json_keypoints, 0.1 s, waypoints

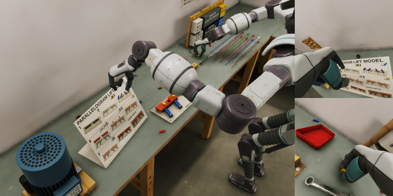R 741 -256 23, -1 0 -100, 100 -3 -1, 7, tips 22 43 154, 33 70 154, 9 69 155. L 662 738 344, 0 0 -100, -78 -63 0, 22, tips 21 -29 153, 22 -87 155, 9 -54 93. Base. Camera -4 1363 1085, 47 -58 -67, -78 -63 0
{"right": {"points": [741.6, -256.1, 142.8, 727.6, -255.1, 22.9, 754.1, -256.0, 22.7], "thumb": [21.6, 42.6, 153.6], "index": [33.3, 70.2, 154.4], "middle": [8.9, 68.9, 155.0]}, "left": {"points": [661.1, 738.2, 463.9, 645.3, 725.0, 343.8, 677.8, 751.3, 343.9], "thumb": [20.9, -28.6, 152.8], "index": [22.2, -87.1, 155.0], "middle": [8.8, -54.4, 93.0]}, "base": [0.0, 0.0, 0.000]}

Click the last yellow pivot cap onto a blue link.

{"right": {"points": [735.3, -239.0, 188.5, 724.6, -238.2, 68.5, 744.6, -238.9, 68.4], "thumb": [23.2, 62.4, 147.5], "index": [31.9, 62.7, 152.2], "middle": [8.2, 59.3, 150.6]}, "left": {"points": [661.3, 737.4, 463.7, 645.6, 724.0, 343.6, 678.0, 750.7, 343.7], "thumb": [21.1, -28.4, 152.9], "index": [22.3, -87.1, 154.9], "middle": [8.8, -54.4, 93.1]}, "base": [0.2, -0.1, 0.000]}
